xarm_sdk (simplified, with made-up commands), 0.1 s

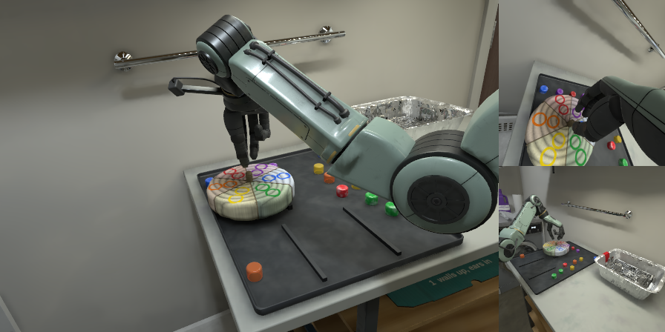R 511 458 124, 1 0 -100, 98 -17 1, 20, tips 20 36 148, 31 76 149, 8 75 150, -14 48 80. Camera -122 405 386, 91 7 -41, 3 -99 -10
arm.set_servo_cartesian([510.5, 458.4, 123.8, 179.7, -0.2, 80.0])
arm.set_gripper_position(149)
arm.move_thumb(19.7, 36.3, 148.3)
arm.move_index(30.7, 75.7, 149.5)
arm.move_middle(8.1, 75.5, 149.5)
arm.move_ring(-13.6, 48.3, 80.0)

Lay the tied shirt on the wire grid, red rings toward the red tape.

arm.set_servo_cartesian([509.6, 458.8, 115.7, 179.7, -0.3, 80.0])
arm.move_thumb(19.8, 36.3, 148.2)
arm.move_index(30.7, 75.1, 150.0)
arm.move_middle(8.1, 75.0, 149.8)
arm.move_ring(-13.6, 48.3, 80.4)
